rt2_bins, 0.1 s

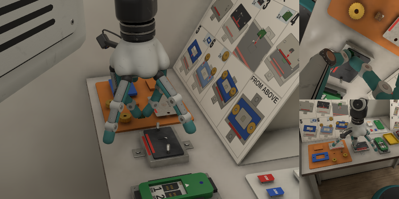R 499 -6 64, 0 -2 -100, 21 -98 2, 74, tips 0 -9 147, 112 -36 130, 4 7 146, -69 95 129, -111 -36 130. Camera -45 -233 427, 81 31 -50, 36 -93 -1

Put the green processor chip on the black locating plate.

0 123 118 127 127 128 129 160 128 128 128 128 128 128 128 128 128 128 128 128 128 128 128
